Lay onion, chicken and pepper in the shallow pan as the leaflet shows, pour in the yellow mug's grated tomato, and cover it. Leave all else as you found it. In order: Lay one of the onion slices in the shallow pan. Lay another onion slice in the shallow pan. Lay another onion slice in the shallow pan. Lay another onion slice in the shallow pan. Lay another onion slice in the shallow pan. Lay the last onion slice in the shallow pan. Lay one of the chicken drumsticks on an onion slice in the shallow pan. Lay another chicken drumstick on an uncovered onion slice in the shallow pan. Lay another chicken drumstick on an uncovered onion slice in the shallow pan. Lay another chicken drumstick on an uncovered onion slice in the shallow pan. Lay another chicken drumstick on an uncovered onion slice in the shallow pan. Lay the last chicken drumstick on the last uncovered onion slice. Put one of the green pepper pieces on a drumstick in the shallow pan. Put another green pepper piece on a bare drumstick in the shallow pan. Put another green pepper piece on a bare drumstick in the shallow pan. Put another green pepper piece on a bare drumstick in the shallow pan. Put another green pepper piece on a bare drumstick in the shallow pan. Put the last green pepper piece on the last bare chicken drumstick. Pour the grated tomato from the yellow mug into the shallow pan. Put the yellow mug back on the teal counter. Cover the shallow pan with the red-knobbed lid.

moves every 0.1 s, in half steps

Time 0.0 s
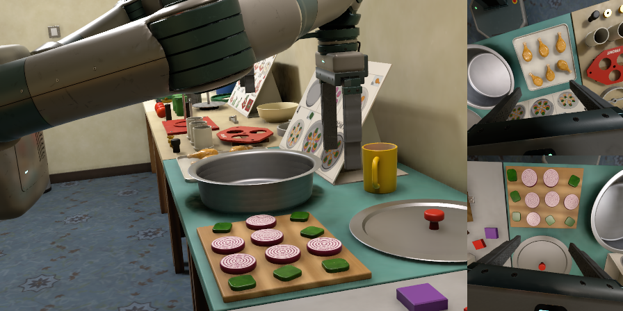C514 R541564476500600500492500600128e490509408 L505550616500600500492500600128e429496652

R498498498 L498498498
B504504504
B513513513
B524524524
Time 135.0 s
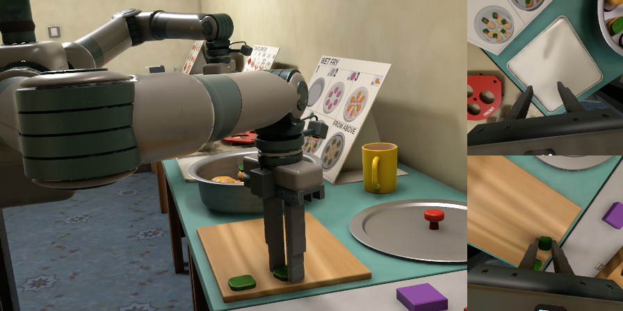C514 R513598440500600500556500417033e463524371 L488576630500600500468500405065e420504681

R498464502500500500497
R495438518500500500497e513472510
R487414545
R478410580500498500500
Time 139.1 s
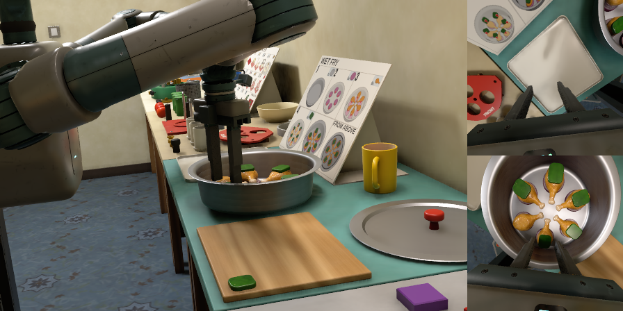C514 R490588531500600500566500425051e514500452 L488576630500600500468500405065e420504681

R501428425500504500500
R504442389500510500500e460470377
R504464363500516500500
R506484351500520500500
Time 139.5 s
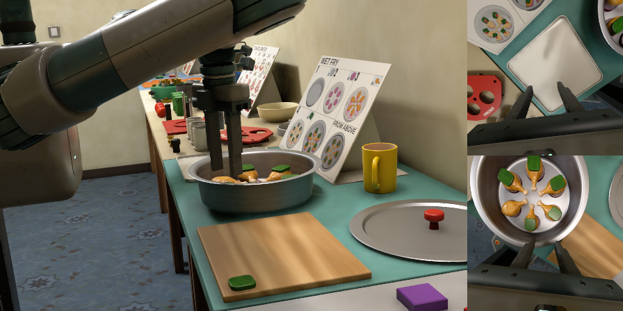C514 R491577513500600501561500421051e508495434 L488576630500600500468500405065e420504681

R505494347498524500500
R505498347498526502500
R505500347498526502500e412536345
R505500347498526502500e399540347
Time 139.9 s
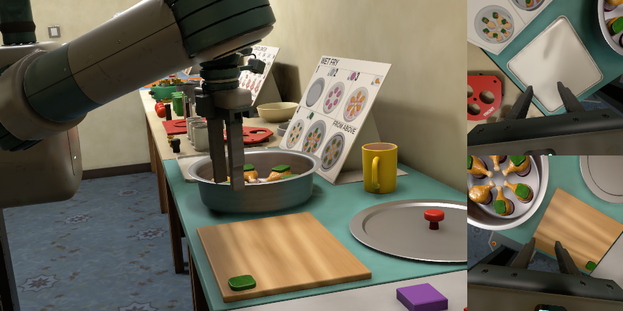C514 R493577487500600501549501413051e496500406 L488576630500600500468500405065e420504681

R505500347498528500500e390548358
R505502347498528500500e382560367
R507506347498528500500e376566380
R507512347498524500500e372572394
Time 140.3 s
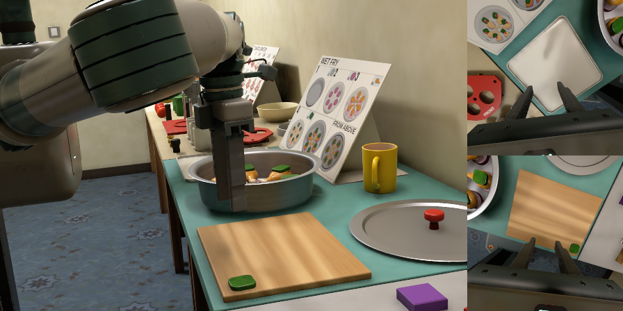C514 R494578462500600501534501406051e475509381 L488576630500600500468500405065e420504681

R506518351498520500500e372576408
R505528361498516500500e380572425
R504538377e395566444
R505540412e428550465
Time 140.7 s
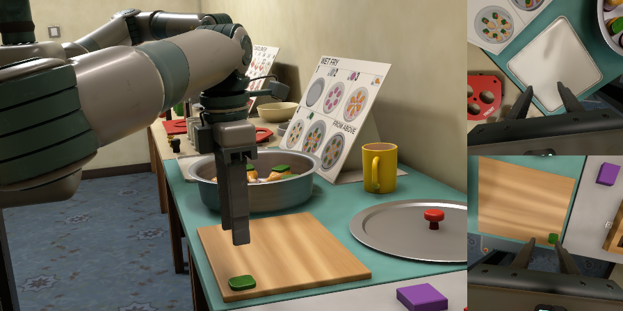C514 R495583439500600501526501403051e454522367 L488576630500600500468500405065e420504681

R502538444496502499500
R502530474
R499520490
hold
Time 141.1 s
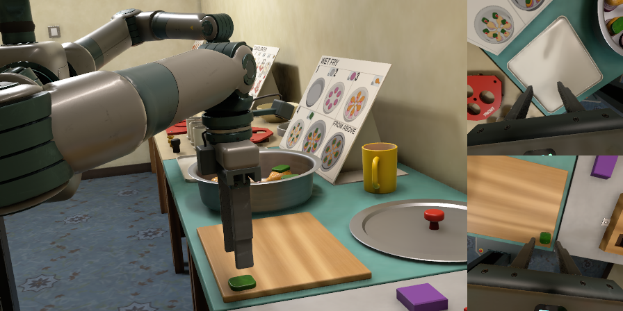C514 R496588434500600500526500403051e448527364 L488576630500600500468500405065e420504681

hold
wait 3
R500498500
R500498502
hold
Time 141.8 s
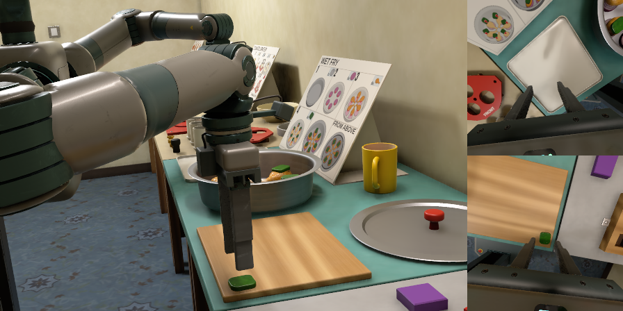C514 R496588434500600500526500403051e448527364 L488576630500600500468500405065e420504681

hold
hold
R498518500500502500500
R500538502500504500500
R500550500
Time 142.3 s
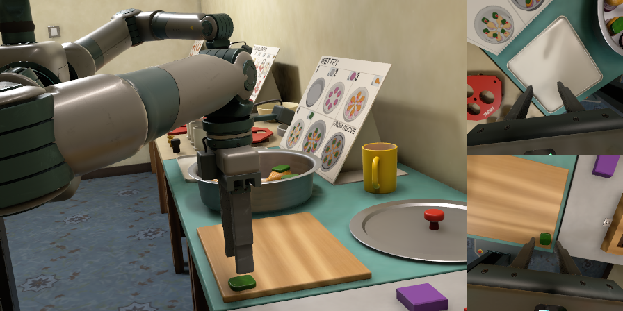C514 R496591434500600500525500403051e449527364 L488576630500600500468500405065e420504681

R500546502
R498534500
R498522500
hold
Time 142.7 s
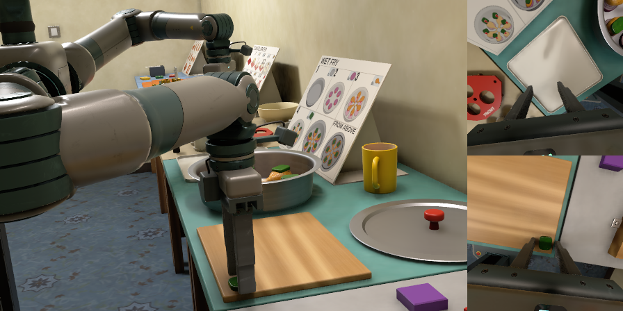C514 R496597434500600500524500403051e449528364 L488576630500600500468500405065e420504681

hold
hold
hold
R498498502500500500479
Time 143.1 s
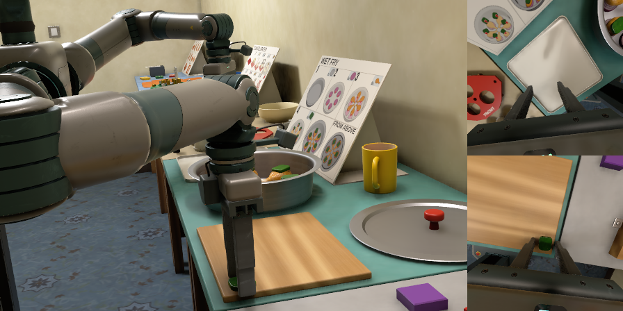C514 R496598434500600500524500403049e449528364 L488576630500600500468500405065e420504681

hold
hold
hold
R498486500500500500496
R498466502
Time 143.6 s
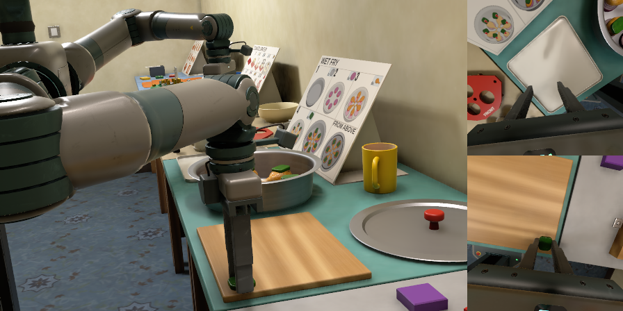C514 R496598435500600500524500403032e449528364 L488576630500600500468500405065e420504681

R498440516
R494418542500502500500
R492412578500506500500
R490422608500510500500e603422558
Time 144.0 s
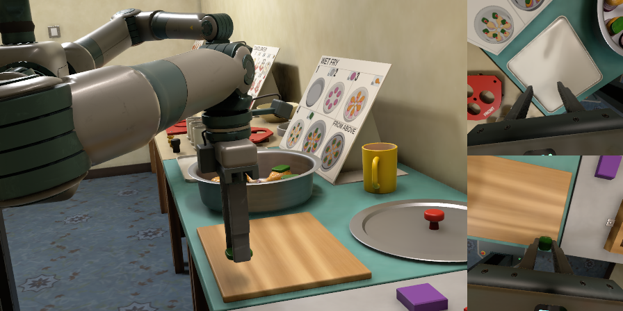C514 R495586440501600500522500403032e454524366 L488576630500600500468500405065e420504681

R489442630500516502500
R487460642500520502500
R486476648502524500500
R485486652502526500500e627424622
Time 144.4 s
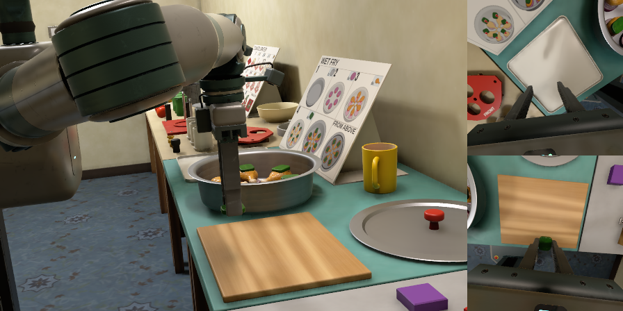C514 R494578460500600499514499401032e475509381 L488576630500600500468500405065e420504681

R485494652504526501500e618430633
R485496652504526501500
R485500652504526501500
R485500652502528500500
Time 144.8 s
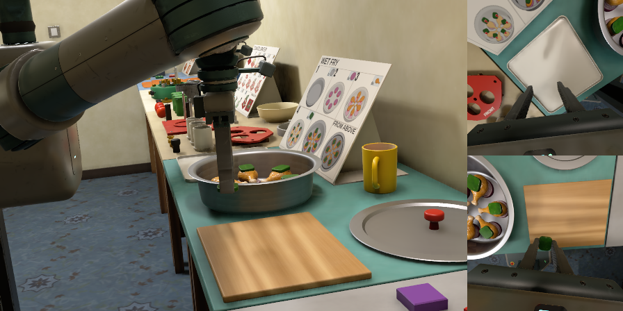C514 R492577488500600499497499400032e494498405 L488576630500600500468500405065e420504681

R485500652502528500500e578458665
R485500652502528500500e564462667
R485502652502526500500e550466667
R485504652502524498500
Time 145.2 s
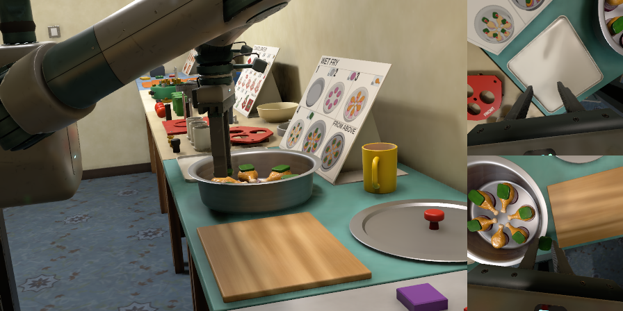C514 R489577514500600498481498402032e506490434 L488576630500600500468500405065e420504681

R487510652504522499500
R488516650504520499500
R489528640504514501500
R489542626502508500500
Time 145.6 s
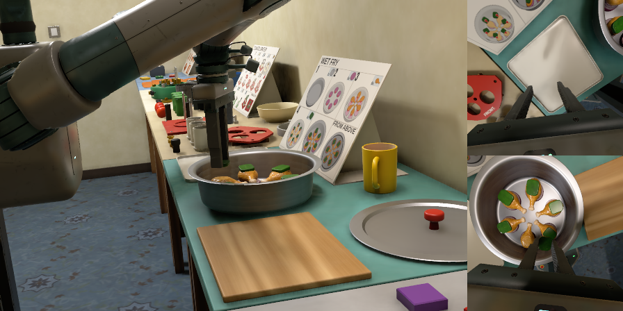C514 R487580539500600499469499405032e510489462 L488576630500600500468500405065e420504681

R492550594502504500500
R496552556
R498542524
R501530506
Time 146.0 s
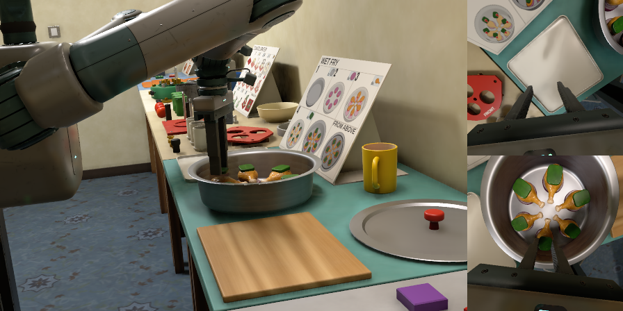C514 R486588552500600499468499405032e512494476 L488576630500600500468500405065e420504681

R500516500
hold
hold
hold
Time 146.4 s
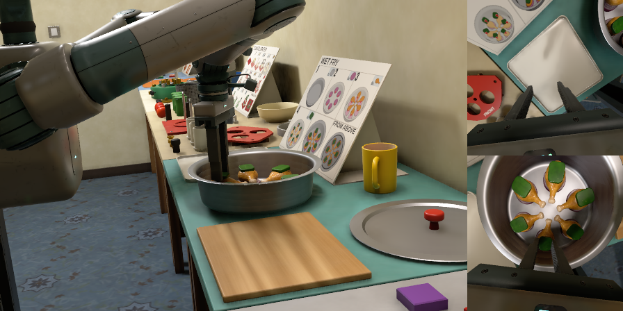C514 R486590552500600500468500405032e513496476 L488576630500600500468500405065e420504681

hold
hold
hold
R499500496
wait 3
R498498498500500500519
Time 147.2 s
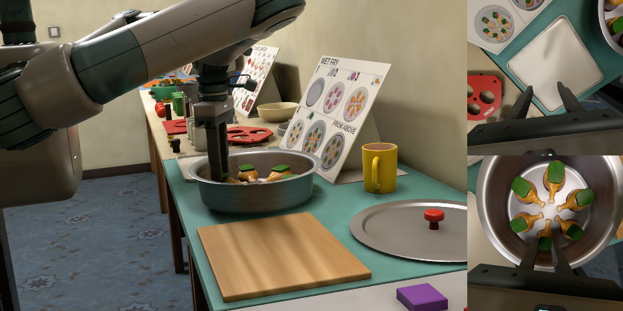C514 R486590552500600500468500405032e513496476 L488576630500600500468500405065e420504681

hold
hold
hold
R498486498
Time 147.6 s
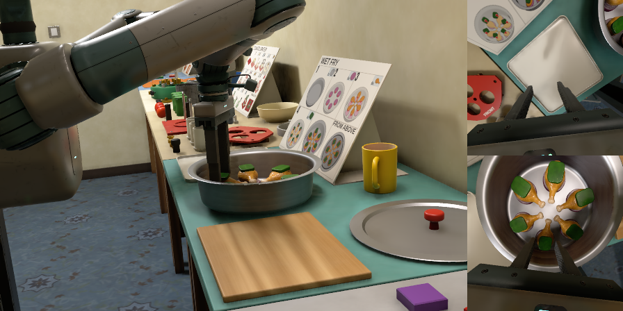C514 R486590552500600500468500405051e513496476 L488576630500600500468500405065e420504681

R498464498
R514438490500498498500e490464474
R536418477500496498500e487458454
R571422460500482500500
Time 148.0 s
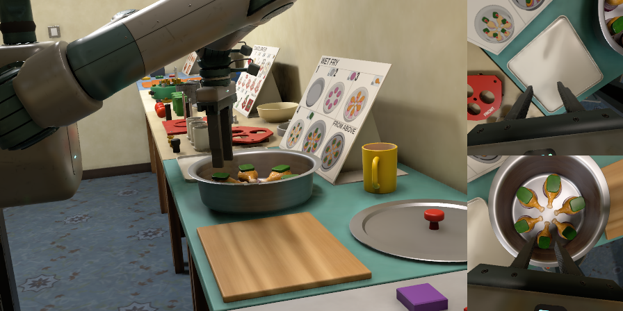C514 R489580550501600500469500405051e511491472 L488576630500600500468500405065e420504681

R602444442500462500500
R624472430502438500500e519556400
R632486427504416499500e530606397
R630492428509404495500e528630395
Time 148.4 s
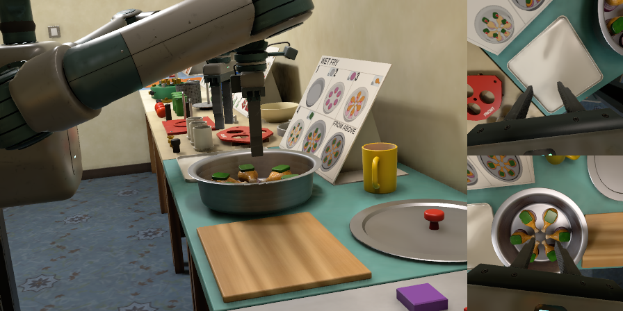C514 R507575541500600501499501400051e513497456 L488576630500600500468500405065e420504681

R623492435520402491500e513622387
R618492441532404487500e496604378
R613490446541408480500e482590374
R610490452546412475500
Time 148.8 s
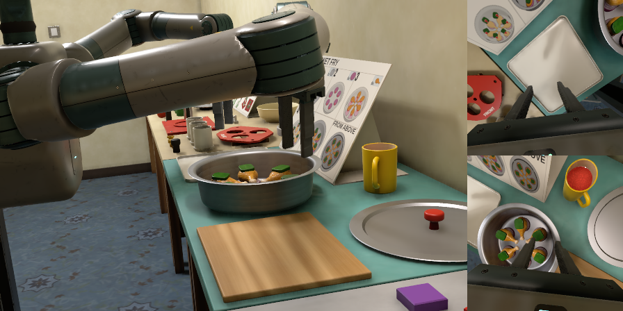C514 R530573530501598521558517421051e514516435 L488576630500600500468500405065e420504681

R608488455547416469500
R607488457548418465500
R609486460549422459500
R613486460549428455500e470612443
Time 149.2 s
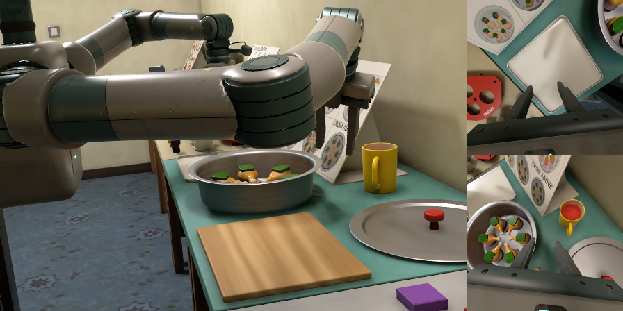C514 R549571523503587549591518463051e509529418 L488576630500600500468500405065e420504681

R619488463548438453500e480620473
R624494466543452458500
R614500483533466469500
R582504506519482481500
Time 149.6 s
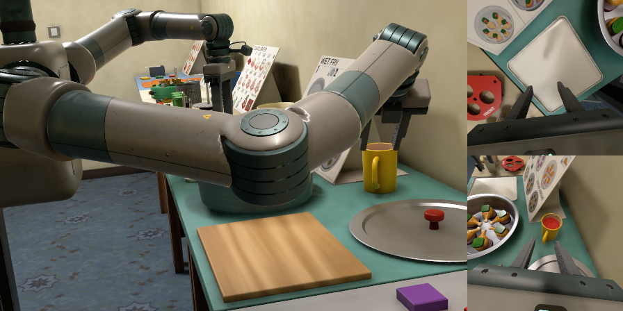C514 R569570519504572569600503492051e506545416 L488576630500600500468500405065e420504681

R545506525
R516506529
R505502521500500498500
R501500510500500498500
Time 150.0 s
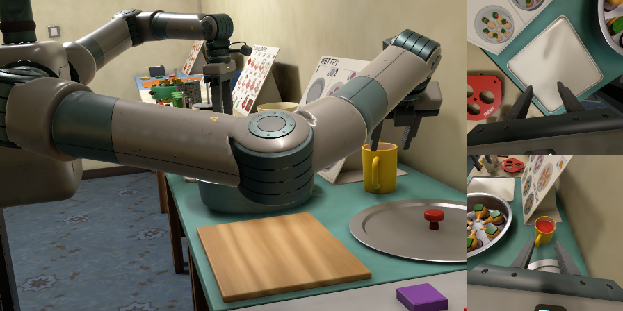C514 R573572522504571570600500494051e509547421 L488576630500600500468500405065e420504681

hold
hold
hold
hold
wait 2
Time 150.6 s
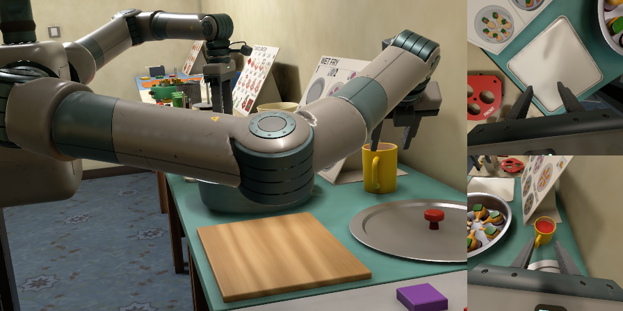C514 R573572523504571570600500494051e509547421 L488576630500600500468500405065e420504681

R498498500500500500540
R498498500500500500540
R498498500500500500532
hold
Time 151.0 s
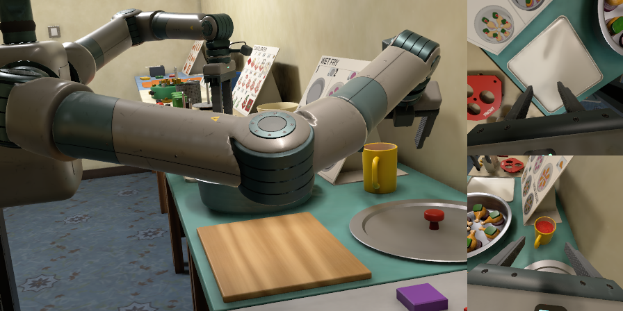C514 R573572523504571570600500494104e509547421 L488576630500600500468500405065e420504681

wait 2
R497504506
R497520520
R498540540
R499562561
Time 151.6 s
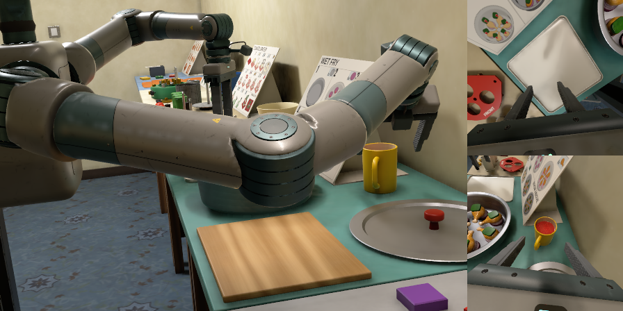C514 R573575526504571570600500494104e509549423 L488576630500600500468500405065e420504681

R501574575
R500580583
R501572575
R499558559
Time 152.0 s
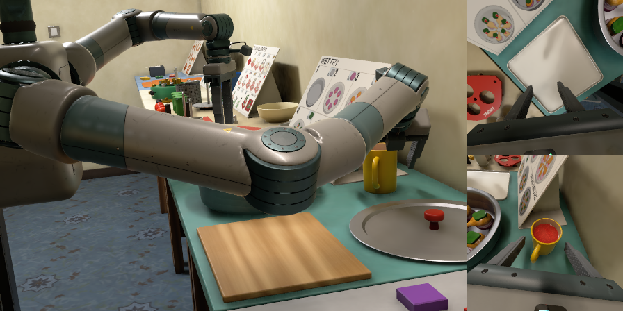C514 R574588539504571570600500494104e512555432 L488576630500600500468500405065e420504681

R498540540
R498522524
R498514512
hold
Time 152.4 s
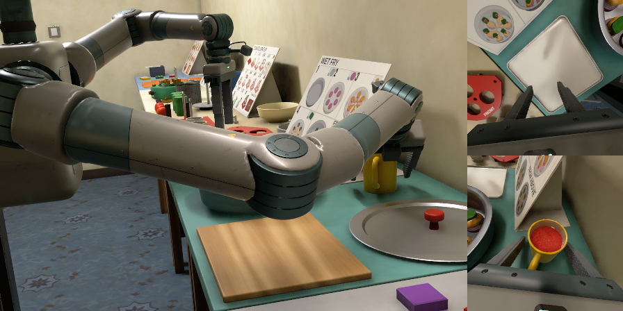C514 R574594545504571570600500494104e512558436 L488576630500600500468500405065e420504681

hold
hold
R498496500500500500460
R498496500500500500460
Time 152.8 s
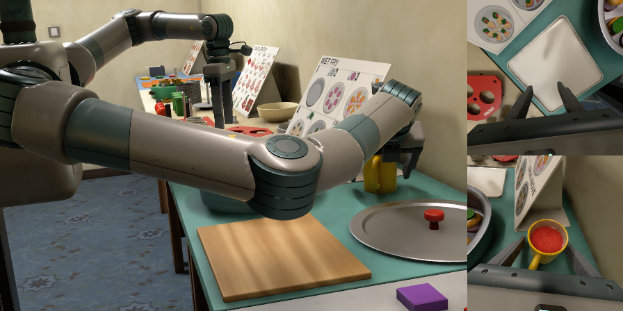C514 R574594545504571570600500494089e512558437 L488576630500600500468500405065e420504681

R498496500500500500472
hold
R498496498
R498482498
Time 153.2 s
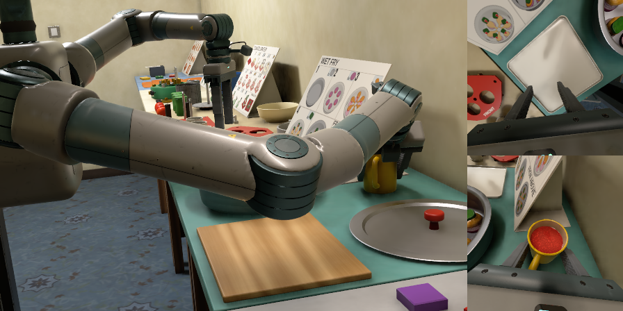C514 R574594545504571570600500494071e512558437 L488576630500600500468500405065e420504681

R498464498
R491434495
R480412487
R455400473
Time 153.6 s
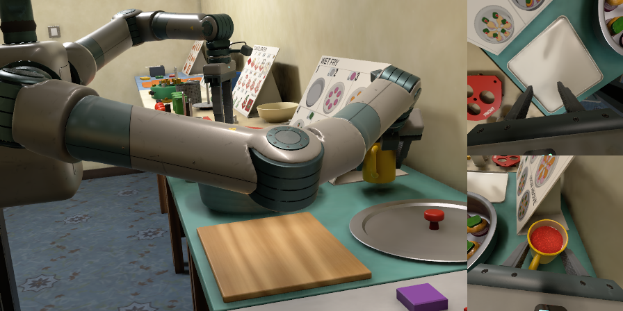C514 R573586545504571570600500494071e513554435 L488576630500600500468500405065e420504681

R431404461
R402424463
R382446474
R369468499
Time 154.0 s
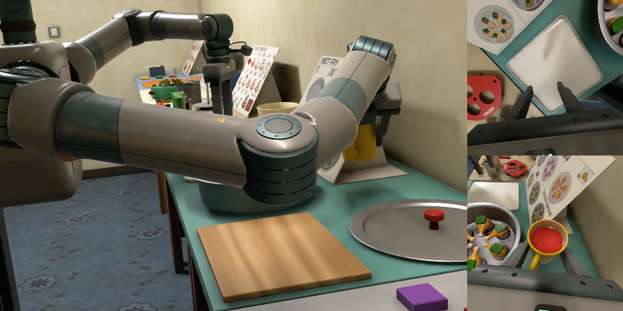C514 R559572539505571570600499493071e510549424 L488576630500600500468500405065e420504681

R364482518
R364494532e491498478
R365498536
R374502532
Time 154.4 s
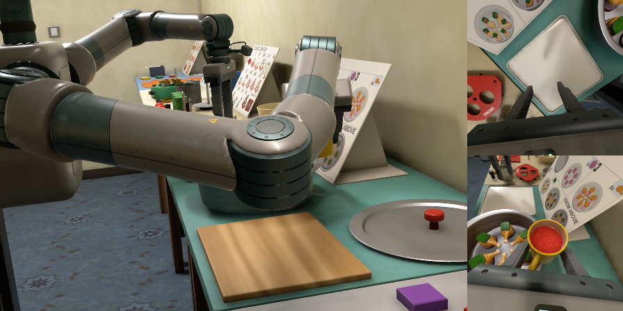C514 R536571543505571570600499493071e508548419 L488576630500600500468500405065e420504681

R387506528
R412512519
R437516513
R465516505
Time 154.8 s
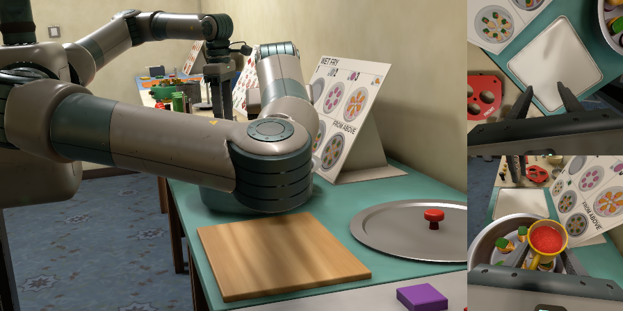C514 R520573547505571570600500493071e508549419 L488576630500600500468500405065e420504681

R482514501
hold
hold
hold
